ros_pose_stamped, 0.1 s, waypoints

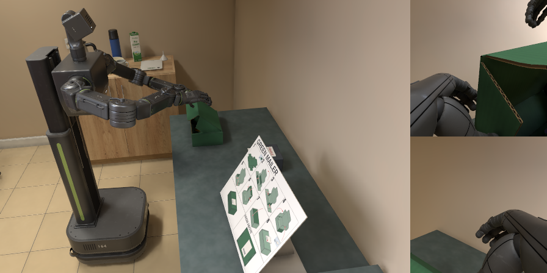R 587 -60 986, 37 51 -78, 87 11 49, 60, tips 13 3 105, 17 75 105, 3 76 105, -10 76 102, -23 77 91. L 622 123 864, 44 -64 -63, -70 19 -69, 44, tips 14 -12 105, 18 -70 106, 3 -68 105, -10 -68 102, -23 -70 92. Base. Camera 546 -1456 1662, 4 85 -53, 100 -6 -3
right_pose: {position: {x: 0.5871, y: -0.0599, z: 0.9864}, orientation: {x: -0.577, y: -0.746, z: -0.333, w: 0.010}}
right_gripper: {position: 0.0602}
right_thumb: {thumb_x: 0.0126, thumb_y: 0.0028, thumb_z: 0.1047}
right_index: {index_x: 0.0174, index_y: 0.0753, index_z: 0.1053}
right_middle: {middle_x: 0.0033, middle_y: 0.0758, middle_z: 0.1051}
right_ring: {ring_x: -0.0103, ring_y: 0.0763, ring_z: 0.1022}
right_little: {little_x: -0.0234, little_y: 0.0772, little_z: 0.0910}
left_pose: {position: {x: 0.6219, y: 0.1233, z: 0.8644}, orientation: {x: -0.468, y: 0.771, z: -0.431, w: 0.023}}
left_gripper: {position: 0.0440}
left_thumb: {thumb_x: 0.0145, thumb_y: -0.0123, thumb_z: 0.1047}
left_index: {index_x: 0.0177, index_y: -0.0695, index_z: 0.1057}
left_middle: {middle_x: 0.0034, middle_y: -0.0682, middle_z: 0.1051}
left_ring: {ring_x: -0.0103, ring_y: -0.0683, ring_z: 0.1025}
left_little: {little_x: -0.0232, little_y: -0.0699, little_z: 0.0919}
base: {forward: 0.0000, left: 0.0000, turn_left: 0.000}

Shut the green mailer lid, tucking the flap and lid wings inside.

right_pose: {position: {x: 0.5711, y: -0.0007, z: 0.9648}, orientation: {x: -0.619, y: -0.761, z: -0.192, w: 0.032}}
right_thumb: {thumb_x: 0.0132, thumb_y: 0.0028, thumb_z: 0.1048}
right_index: {index_x: 0.0174, index_y: 0.0751, index_z: 0.1053}
right_middle: {middle_x: 0.0033, middle_y: 0.0759, middle_z: 0.1051}
right_ring: {ring_x: -0.0103, ring_y: 0.0764, ring_z: 0.1022}
left_pose: {position: {x: 0.6226, y: 0.1237, z: 0.8613}, orientation: {x: -0.469, y: 0.771, z: -0.430, w: 0.022}}
left_gripper: {position: 0.0416}
left_thumb: {thumb_x: 0.0105, thumb_y: -0.0103, thumb_z: 0.1037}
left_index: {index_x: 0.0167, index_y: -0.0617, index_z: 0.1046}
left_middle: {middle_x: 0.0033, middle_y: -0.0670, middle_z: 0.1051}
left_ring: {ring_x: -0.0103, ring_y: -0.0681, ring_z: 0.1025}
left_little: {little_x: -0.0232, little_y: -0.0700, little_z: 0.0919}
base: {forward: -0.0003, left: 0.0000, turn_left: 0.000}
